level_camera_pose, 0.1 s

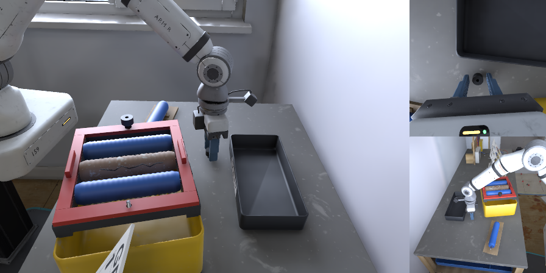R 28 459 587, 0 100 0, 22 0 -98, 40. Camera 482, 1 58 82, 100 -3 0
R507615397500600500522500402040

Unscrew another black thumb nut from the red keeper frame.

R507613397
